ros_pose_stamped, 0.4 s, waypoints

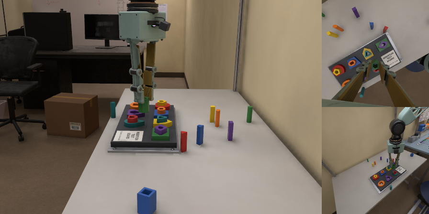R 706 244 131, -1 -2 -100, -94 -33 1, 30. Base. Camera 246 -591 378, 51 81 -29, 85 -53 1
pose: {position: {x: 0.7058, y: 0.2440, z: 0.1312}, orientation: {x: 0.815, y: -0.579, z: 0.004, w: 0.012}}
gripper: {position: 0.0301}
base: {forward: 0.0000, left: 0.0000, turn_left: 0.000}

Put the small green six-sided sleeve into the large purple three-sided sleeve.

pose: {position: {x: 0.7277, y: 0.3432, z: 0.1209}, orientation: {x: 0.852, y: -0.523, z: 0.002, w: -0.001}}
gripper: {position: 0.0198}
